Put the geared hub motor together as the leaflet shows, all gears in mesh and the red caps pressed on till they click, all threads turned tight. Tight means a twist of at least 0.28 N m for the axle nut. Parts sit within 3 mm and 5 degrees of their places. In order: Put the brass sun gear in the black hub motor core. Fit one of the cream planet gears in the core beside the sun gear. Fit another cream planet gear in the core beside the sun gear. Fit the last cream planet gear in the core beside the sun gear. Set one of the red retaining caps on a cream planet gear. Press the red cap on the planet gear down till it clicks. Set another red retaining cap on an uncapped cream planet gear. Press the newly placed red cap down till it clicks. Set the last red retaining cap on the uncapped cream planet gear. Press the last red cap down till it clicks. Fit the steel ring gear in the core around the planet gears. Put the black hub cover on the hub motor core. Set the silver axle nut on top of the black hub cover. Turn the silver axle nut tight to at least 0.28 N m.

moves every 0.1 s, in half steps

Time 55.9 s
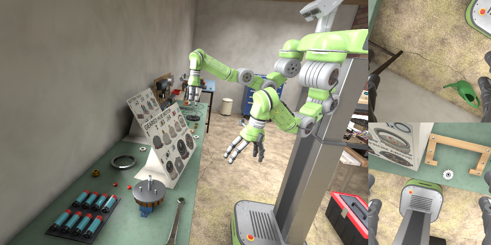C521 R514573527495600494489506599126t518426647i518574647m482574647r482426647e591532543 L569600419489599505593509535126t518574647i518426647m482426647r482574647e636570451

R502498502 L502498502
R503486510500502502500 L490496497502508500500
R503466524503504506500 L470494490504524498500
R501454552503508512500 L447488483503544496500
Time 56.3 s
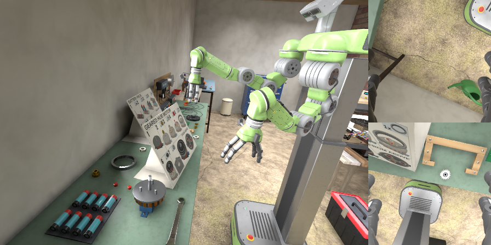C521 R514568531492600495491504600126t518426647i518574647m482574647r482426647e592531544 L565599417491599508597507524126t518574647i518426647m482426647r482574647e633568449

R498454583504512518500 L425482479506564497500
R499464603503516522500 L415476481508576499500
R500476613503518524500 L415472485508580499500
R503488617503520526500 L420470488506580497500
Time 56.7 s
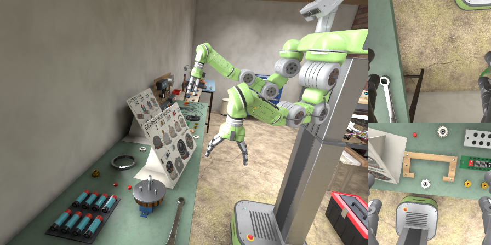C521 R513562552475597499503502600126t518426647i518574647m482574647r482426647e597534552 L548595413501599517596504471126t518574647i518426647m482426647r482574647e615556440

R507496616504520528500 L424470491506580497500
R508504614506518528500 L427468495506580497500
R510510612506518528500 L431466499506580497500
R512516611506520528500e517534522 L434466502505580495500e409440485
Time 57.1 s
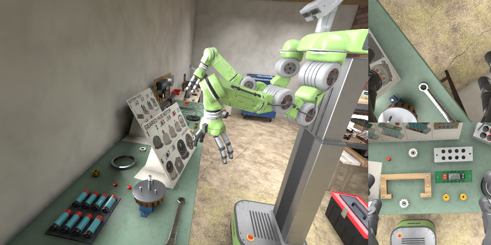C521 R514563576457590506516501599126t518426647i518574647m482574647r482426647e605546561 L533589412515597517565503424126t518574647i518426647m482426647r482574647e596539434

R514520613507518525500e535558534 L436466506503578494500
R515518601507516523500 L437464508501580494500
R514516579504512518500 L441464512501580494500
R510506549503508510500 L444462517499580492500
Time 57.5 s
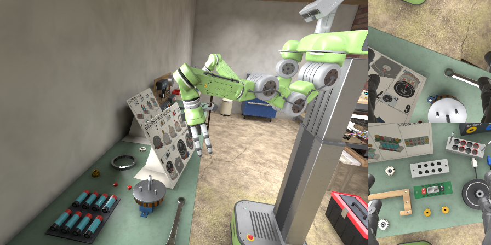C521 R516566595445582515526500597126t518426647i518574647m482574647r482426647e612556567 L520582414529596507513503401126t518574647i518426647m482426647r482574647e578528433

R507504521 L446464519497580492500
Re498498500 L448462521497580494500e442466534
R502500500500500500500e498494500 L451464524497580492500e450476539
Re498500500 L453464528495580493500e461478543
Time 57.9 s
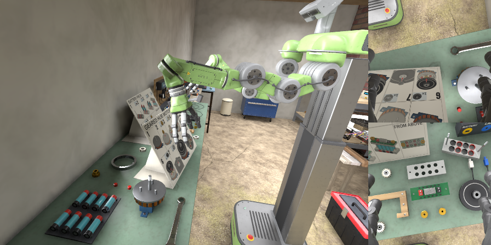C521 R516566596445582516527500596126t518426647i518574647m482574647r482426647e613557568 L509574417533593487457502410126t518574647i518426647m482426647r482574647e566519439

Re496500501 L455462530493580495500e472482548
L458464534491580495500e484492550
L460464535489578495500
L462464537490578497500
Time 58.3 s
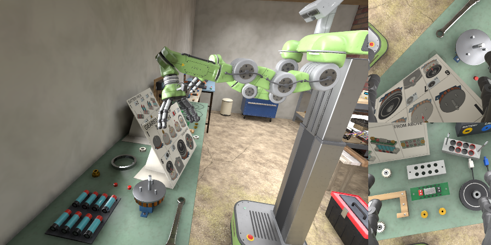C521 R516567596445582516527500596126t518426647i518574647m482574647r482426647e613557568 L499567424523591464415501448126t518574647i518426647m482426647r482574647e562516449

L464464537492580499500
L465466539490580499500
L465468541488578500500
L465468543488578502500
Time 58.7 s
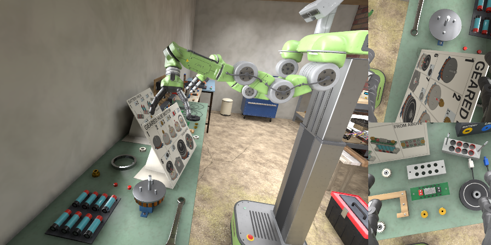C521 R516566596445582515527500596126t518426647i518574647m482574647r482426647e613557568 L489560431499587451400500503126t518574647i518426647m482426647r482574647e566519458

L465468545490578501500
L466470547490578503500
L464472549491578505500
L464474549491578507500
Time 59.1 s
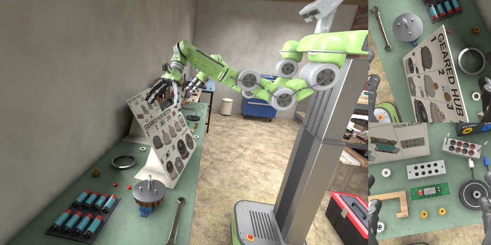C521 R516566596445582515527500596126t518426647i518574647m482574647r482426647e613557568 L480554442469583455418500557126t518574647i518426647m482426647r482574647e572526463

L462476551491578509500
L458480554493578509500
L455482556495580511500
L458486552497570510500
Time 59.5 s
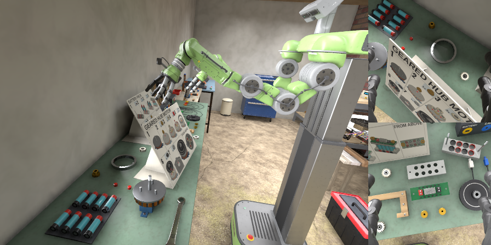C521 R516566596445582515527500596126t518426647i518574647m482574647r482426647e613557568 L470549454443579476461500592126t518574647i518426647m482426647r482574647e576532463

L467492542497556508500
L479496527499536506500
L491498509
hold
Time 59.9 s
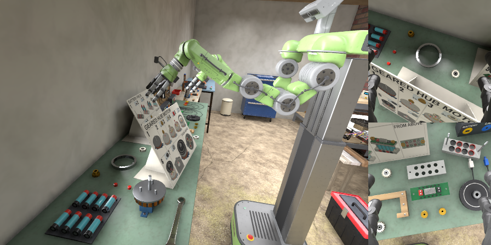C521 R516567596445582515527500596126t518426647i518574647m482574647r482426647e613557568 L466549459437576488482501598126t518574647i518426647m482426647r482574647e576533461

L504498498502500500500
L504498499
hold
hold
hold
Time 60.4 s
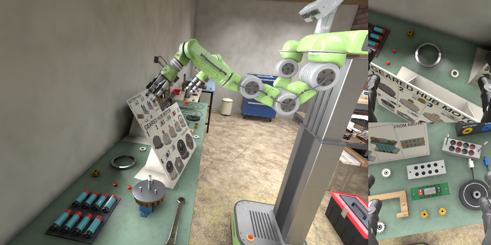C521 R516566596445582515527500596126t518426647i518574647m482574647r482426647e613557568 L466549459437577489482500598126t518574647i518426647m482426647r482574647e576533461

R504496499 L506500499
hold
hold
hold
hold
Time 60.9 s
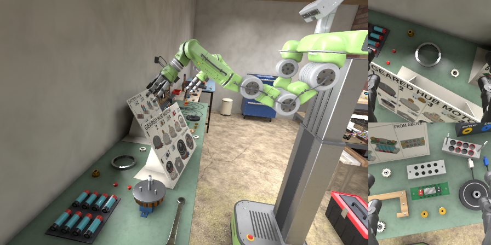C521 R516566596445582515527500596126t518426647i518574647m482574647r482426647e613557568 L466549459437577489482500598126t518574647i518426647m482426647r482574647e576534461

R517484510500502502500 L516506514500504500500t500497500i500503500m500503500r500497500
R535468522500506502500 L532516532500506498500t500491500i500509500m500509500r500491500
R558454531500512500500 L553526552499510496500t500488500i500512500m500512500r500488500
R571448537500516500500 L565528564499514496500t500490500i500511500m500511500r500489500
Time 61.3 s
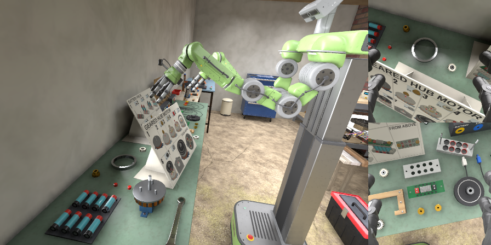C521 R522561600445582518531500595126t518426647i518574647m482574647r482426647e616556569 L472552465437577491486500599114t518565647i518435647m482435647r482565647e580538463

R565454536500516500500 L570532572501516496500t500493500i500511500m500511500r500489500
R550468530500512498500 L572532572501518496500t500495500i500511500m500511500r500489500
R527484519 L569534568499518496500t500495500i500511500m500511500r500489500
L569534566499518496500t500494500i500511500m500511500r500489500
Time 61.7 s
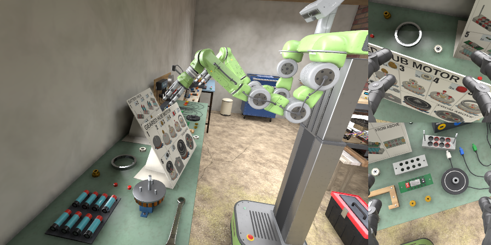C521 R533554607447582522539500592126t518426647i518574647m482574647r482426647e619553570 L486559480438578499498500600092t518556647i518449647m482449647r482551647e591547467

L571534566501518494500t500493500i500511500m500511500r500489500
L575534565501520494500t500492500i500511500m500511500r500489500
R504498498 L577534565499520496500t500491500i500512500m500512500r500488500
L577536563499518496500t500491500i500505500m500505500r500495500
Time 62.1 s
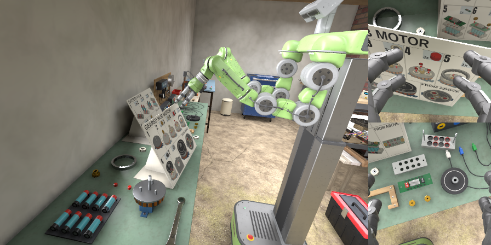C521 R532554607447582522539500592126t518426647i518574647m482574647r482426647e619553570 L501566494441580507512501599069t518547647i518462647m482462647r482538647e602554469

L576540561499518496500t500491500i500505500m500505500r500495500
Re498498500 L574542557499518496500t500490500i500504500m500504500r500496500e543538505
L560536545499514496500t500496500i500508499m500508499r500492499
L544530533501510496500t500482495i500529491m500529491r500471491
